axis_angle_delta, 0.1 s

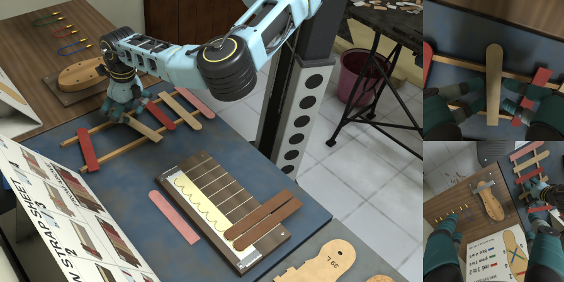R 490 -28 1149, 0 0 -100, 0 100 0, 112, tips 19 -66 131, 19 66 131, -19 66 131, -19 -66 131. L 453 174 845, -1 0 -100, -77 -64 0, 26, tips 19 21 109, 19 -21 109, -19 -21 109, -19 21 109. Base. Camera 475 974 1590, -21 -66 -72, -97 24 6

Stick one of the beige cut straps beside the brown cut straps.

right position: 0.0 0.0 0.0
left position: 0.1 -0.2 -0.2; rotation: -0.65 -0.57 -0.50 0.7; gripper: 2.6; thumb: 0.0 0.1 0.1; index: 0.0 0.0 0.0; middle: 0.0 -0.1 0.0; ring: 0.0 0.0 0.0
base: 0.0 0.0 0.0
